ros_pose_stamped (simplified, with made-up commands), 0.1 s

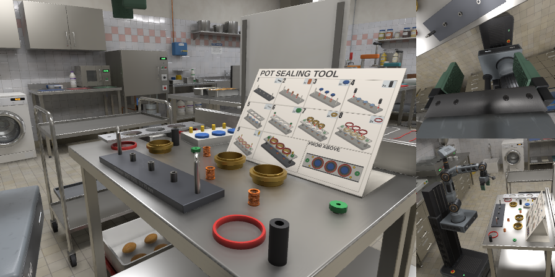R 374 103 381, 0 0 -100, 0 -100 0, 94. Base. Camera 258 -461 273, 42 87 -24, 90 -44 -1
pose: {position: {x: 0.3740, y: 0.1032, z: 0.3813}, orientation: {x: 1.000, y: 0.000, z: 0.000, w: 0.000}}
gripper: {position: 0.0940}
base: {forward: 0.0000, left: 0.0000, turn_left: 0.000}

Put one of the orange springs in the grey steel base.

gripper: {position: 0.0540}
